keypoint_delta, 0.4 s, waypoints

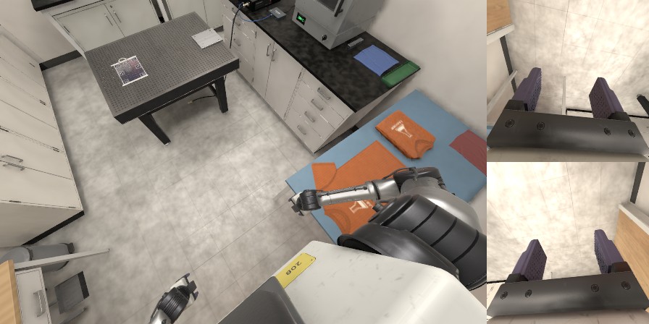R 275 859 93, 0 100 0, 55 0 -83, 71. L -237 860 -251, 0 100 0, -56 0 83, 71. Base. Head -35 69. Camera 1078, 0 93 36, 100 0 0

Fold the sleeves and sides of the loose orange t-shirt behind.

R501500500 L501500500 B499446500
